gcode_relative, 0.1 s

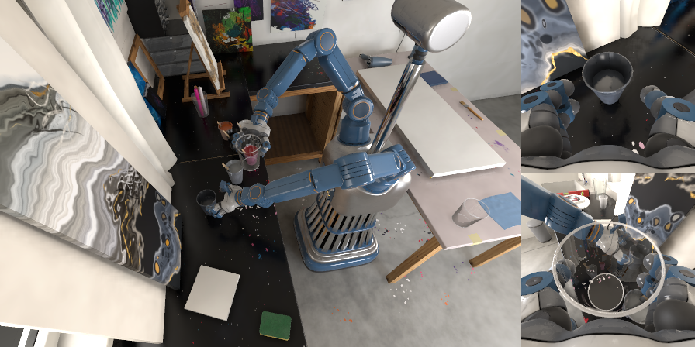R 558 34 257, 47 79 -40, 86 -51 0, 81, tips 0 -52 116, 15 52 117, -15 50 117. L 709 152 116, 74 -40 -53, -48 -88 0, 80, tips 0 52 116, 15 -50 118, -15 -50 118. Camera 604 714 972, -7 -61 -79, -99 16 -3

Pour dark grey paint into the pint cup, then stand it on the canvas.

T1 G91 G1 X0.0 Y0.0 Z0.0 A0.0 B0.0 C0.0 S66.0
T2 G91 G1 X6.9 Y-3.6 Z-14.6 A-0.1 B-0.2 C-0.3 S76.6
T2 M100 (index) 0.0 1.1 -0.1
T2 M100 (middle) 0.0 1.1 -0.1
